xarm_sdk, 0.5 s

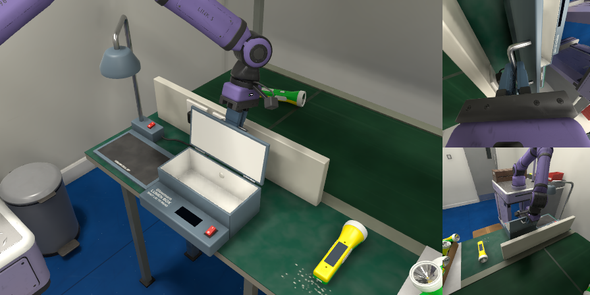R 862 -318 941, -33 0 -94, -94 0 33, 8. Camera 230 -844 1529, 58 52 -63, 67 -75 -1
arm.set_servo_cartesian([861.6, -318.1, 940.8, 160.5, -0.3, -90.2])
arm.set_gripper_position(70)

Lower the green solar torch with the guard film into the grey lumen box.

arm.set_servo_cartesian([862.7, -317.8, 944.4, 160.6, -0.1, -89.9])
arm.set_gripper_position(215)
